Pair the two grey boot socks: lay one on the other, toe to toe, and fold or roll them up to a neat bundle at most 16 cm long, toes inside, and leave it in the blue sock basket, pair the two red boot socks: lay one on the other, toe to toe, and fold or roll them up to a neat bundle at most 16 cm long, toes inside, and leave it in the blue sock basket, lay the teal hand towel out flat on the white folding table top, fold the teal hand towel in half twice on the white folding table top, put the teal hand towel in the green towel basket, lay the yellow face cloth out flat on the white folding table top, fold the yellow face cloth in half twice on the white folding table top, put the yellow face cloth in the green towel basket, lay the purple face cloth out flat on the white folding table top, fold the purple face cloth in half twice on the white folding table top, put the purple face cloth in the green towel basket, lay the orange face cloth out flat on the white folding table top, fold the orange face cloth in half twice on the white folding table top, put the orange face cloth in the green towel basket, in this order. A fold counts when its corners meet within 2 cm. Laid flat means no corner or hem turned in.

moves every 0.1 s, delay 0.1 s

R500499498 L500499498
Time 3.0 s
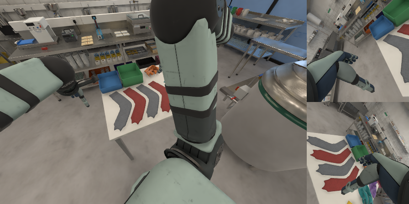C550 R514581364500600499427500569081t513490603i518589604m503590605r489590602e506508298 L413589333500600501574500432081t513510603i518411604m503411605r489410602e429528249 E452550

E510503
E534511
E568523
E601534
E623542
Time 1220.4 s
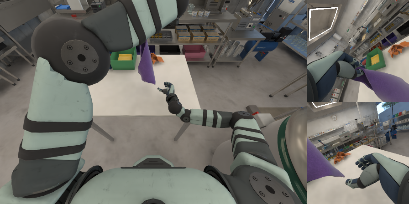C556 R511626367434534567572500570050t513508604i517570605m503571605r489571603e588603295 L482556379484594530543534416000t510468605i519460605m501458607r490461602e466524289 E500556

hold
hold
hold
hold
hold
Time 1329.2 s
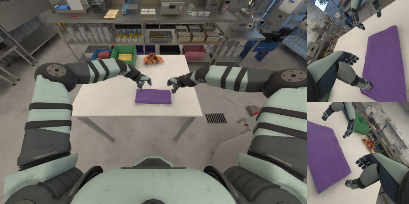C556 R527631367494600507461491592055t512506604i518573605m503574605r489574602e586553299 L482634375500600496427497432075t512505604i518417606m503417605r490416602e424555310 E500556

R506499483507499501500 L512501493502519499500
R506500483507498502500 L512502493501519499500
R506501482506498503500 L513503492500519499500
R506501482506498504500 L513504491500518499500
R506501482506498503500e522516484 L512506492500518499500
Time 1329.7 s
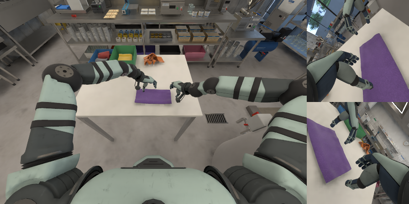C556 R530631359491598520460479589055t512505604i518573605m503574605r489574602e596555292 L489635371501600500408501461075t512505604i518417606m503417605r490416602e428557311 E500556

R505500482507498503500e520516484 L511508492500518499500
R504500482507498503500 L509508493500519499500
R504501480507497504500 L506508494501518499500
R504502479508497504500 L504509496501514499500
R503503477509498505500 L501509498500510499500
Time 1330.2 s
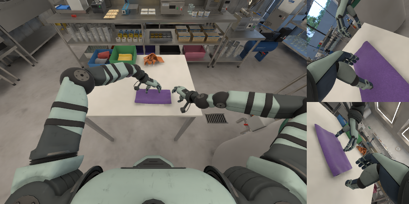C556 R533632350484594531458465584055t512505604i518573605m503574605r489574602e607563282 L495639368502600500400502494075t512505604i518417606m503417605r490416602e435562313 E500556

R499505474510498506500 L500510498500506500500
R496507472510498506500 L499510499500502500500
R495507473510498505500 L499510499500501500500
R495506475510499505500 L498509499
R496504482507499504500 L499507499
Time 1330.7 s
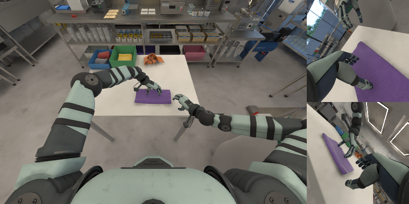C556 R532634337475586545459448575055t512505604i518573605m503574605r489574602e613575273 L495645368503600500400503504075t512505604i518417606m503417605r490416602e438567314 E500556

R497502489504500502500 L499504499
R498501494503500501500
hold
hold
hold
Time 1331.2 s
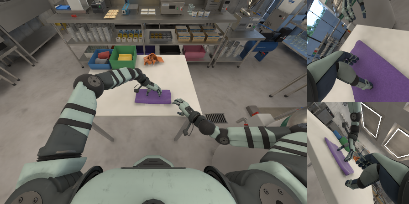C556 R531636332471581552461441570055t512505604i518573605m503574605r489574602e614581272 L495647368502600500400502505075t512505604i518417606m503417605r490416602e439569314 E500556

hold
hold
R498499500 L498499499
hold
R498499499
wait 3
L499501499
L500503499
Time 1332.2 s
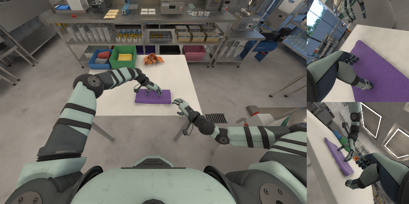C556 R531636332471581552461441570055t512505604i518573605m503574605r489574602e613581272 L495647368502600500400502504075t512505604i518417606m503417605r490416602e439569314 E500556

L500505498
L500505498
L499505499
L499504499
L499498499
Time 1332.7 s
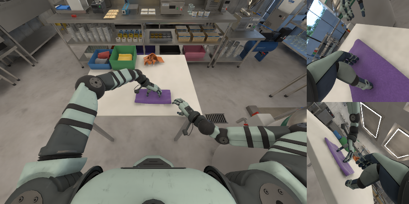C556 R531636332471581552461441570055t512505604i518573605m503574605r489574602e613581272 L495649368502600500400502504075t512505604i518417606m503417605r490416602e440570314 E500556

Li499499500
hold
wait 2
L499500498
hold
hold
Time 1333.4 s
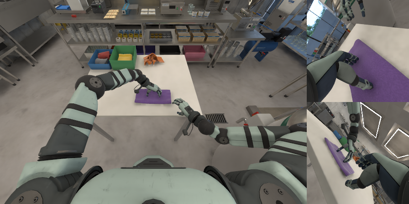C556 R531636333471581552461441570055t512505604i518573605m503574605r489574602e613581272 L495649368502600500400502504076t512505604i517416606m503417605r490416602e439570314 E500556

Li501501500
L499501499500501500500
Li501501499
Lt501499500
L499501498
hold
Lt500499501
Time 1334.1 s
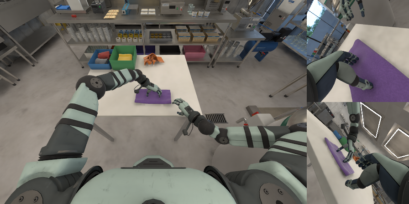C556 R531636333471581552461441570055t512505604i518573605m503574605r489574602e613581272 L495649368502600500400502505075t513505604i518417605m503417605r490416602e440570315 E500556

Li500500501
L499500499499500501500
L499501499499499502500t501499500
L500501498500499503500i499500500
hold
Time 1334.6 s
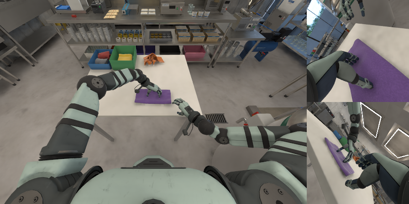C556 R531636333471581552461441570055t512505604i518573605m503574605r489574602e613581273 L495649368500600500400500505075t513504605i518417606m504417605r490416602e441570315 E500556

L499501498500500501500
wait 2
L499501499500500501500
L499501499500500502500
L499502499500500503500t500501500
hold
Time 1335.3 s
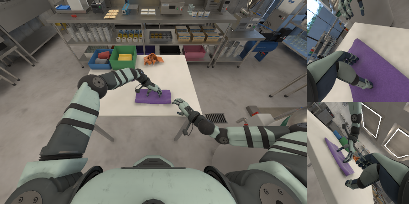C556 R531636333471581552460441570055t512505604i518573605m503574605r489574602e613581273 L495649368498600500400498505075t513504605i517417605m503417605r490416602e442569315 E500556

hold
L498502498500500501500i500499500
hold
hold
L499502498500498501500m500501501
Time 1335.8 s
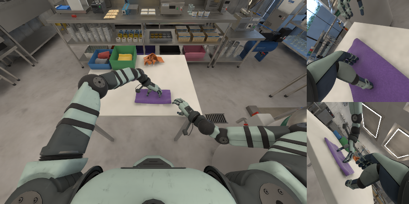C556 R531636333471581552461441570055t512505604i518573605m503574605r489574602e613581273 L495649368497600500400497505076t513505605i517417605m503416605r490416602e443569315 E500556

L499502498500496501500
L499502497500493501500
L499502496500490501500
L499502496500488500500
L498502495500486500500
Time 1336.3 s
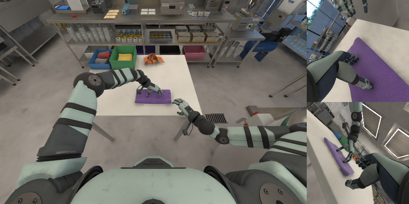C556 R531636333471581552461441570055t512505604i518573605m503574605r489574602e613581273 L495649367497600500400497494076t513505605i518417606m504416605r490416602e440567315 E500556

L498502495500485500500m499501500
L498502495500484501500
L499502495499484501500t500497501i500501500r500502500
L499502495500485500500t500492501i500504501m500502500r500505500
L498502495500485500500t500487501i500507501m500504500r500505500
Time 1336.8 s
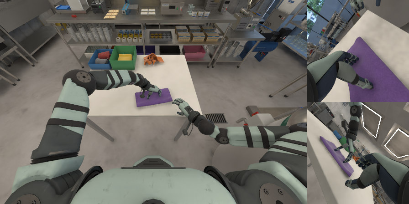C556 R531636333471581552461441570055t512505604i518573605m503574605r489574602e613581273 L496649365498600499405498467075t513504605i518417606m503416605r490417602e434563314 E500556

L498502495500485501500t500488501
L499502495500485501500r500503500
L499502495500484500500t501498500m500502500r500503500
L498502495500484500500t501503499i500501499e496502500
L498502495500485500500t501505499r500502500e497502500
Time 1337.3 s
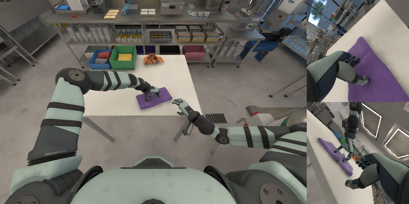C556 R531636333471581552461441570055t512505604i518573605m503574605r489574602e613581273 L496649364499600499418499443059t512492606i518422606m504420605r490422602e431561313 E500556

L498502495499485500500r500503500e500501500
L498502494500485501500i500501500m500502500r500504500e501501500
L499502494500484501500e504501501
L499502494500485500500i500501500
L499502495500485500500t501501499
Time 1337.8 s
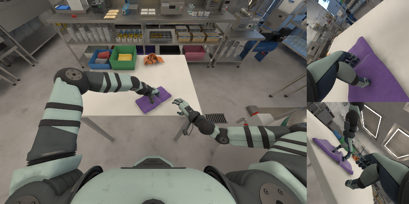C556 R531636333471581552461441570055t512505604i518573605m503574605r489574602e613582273 L496649362500600499436499423063t512497605i518423605m504421605r490426602e430561313 E500556

L499502495500485500500
L499501495500485500500r500501500
L499502494500485501500t501500500i500501500m500502500r500503500
L498502494500485501500t501499500i500502500m500503500
L499501494500485500500
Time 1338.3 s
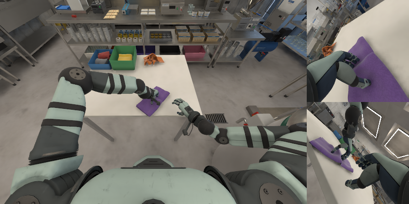C556 R531636333471581552460441570055t512505604i518573605m503574605r489574602e613582273 L497649360500600500458500409063t512497604i518423605m504421605r490428602e434561313 E500556

L499501494500484500500
L499502495500485500500t501499500i500502500m500502500r500502500
L499501495500485500500
L499501495500485500500t500499500
L500502495500486501500t500499500i500502500m500502500r500502500
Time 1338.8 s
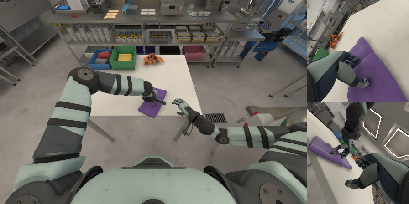C556 R531636333471581552461441570055t512505604i518573605m503574605r489574602e613582273 L497649358501600501484501401059t512496604i518425605m504424605r490430602e440561314 E500556

L500501495500488501500
L499501496500491500500m500502501
L499501497500494500500t501499501
Li500502500
Lt501499500m499502500r499501500
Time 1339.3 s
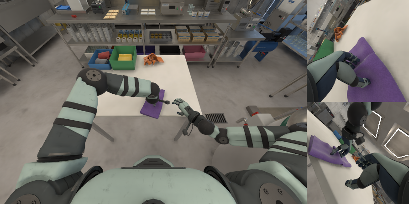C556 R530636333471581552461441570055t512505604i518573605m503574605r489574602e613582273 L497649356500600501500501400057t512495604i518426605m504425605r490431602e446562314 E500556

Lt501499500
hold
Lm500501500r500501500
L499499499
hold
L499500499
hold
L499499499
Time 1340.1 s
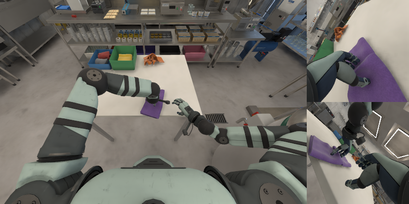C556 R531636333471581552461441570055t512505604i518573605m503574605r489574602e613582273 L497649356500600501501501400055t512494605i518428605m503426605r489432602e446562313 E500556

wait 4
L499501499t501501500i500499501m500499500r500498500
L499502498t501506500i500494501m500494500r500491501
L499502498t501511500i500491501m500489500r500486500
Lt500512500i500490500m500489500r500486499
Lt500510499i500490499m500491500r500488499
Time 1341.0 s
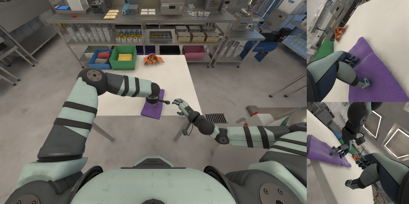C556 R531636333471581552461441570055t512505604i518573605m503574605r489574602e613582273 L497649356500600501501501400069t512501605i518421606m504419605r489422603e446562314 E500556

Lt500506498i500492498r500493499
Lt501504499i500494498m500496500r500497500
hold
hold
L498501499499500500500m500498500
hold
